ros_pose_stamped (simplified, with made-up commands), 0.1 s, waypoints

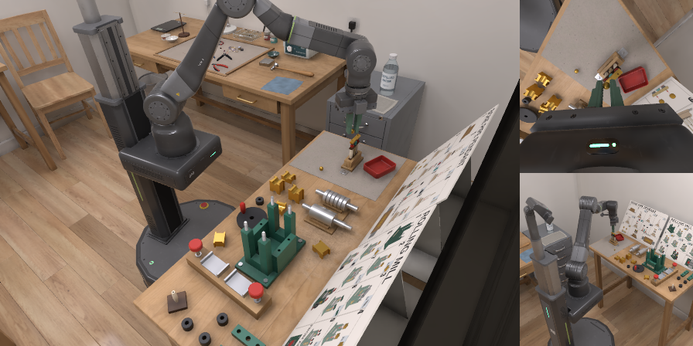R 656 170 138, 0 0 -100, 77 64 0, 12. Base. Camera 900 -751 753, -42 64 -64, 87 49 -7
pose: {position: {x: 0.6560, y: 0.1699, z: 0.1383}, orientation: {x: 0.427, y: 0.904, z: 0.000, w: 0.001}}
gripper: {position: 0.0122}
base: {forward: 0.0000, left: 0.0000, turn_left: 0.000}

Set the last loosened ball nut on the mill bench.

pose: {position: {x: 0.6523, y: 0.1754, z: 0.1384}, orientation: {x: 0.537, y: 0.843, z: -0.001, w: 0.001}}
gripper: {position: 0.0005}
base: {forward: 0.0005, left: 0.0002, turn_left: 0.000}
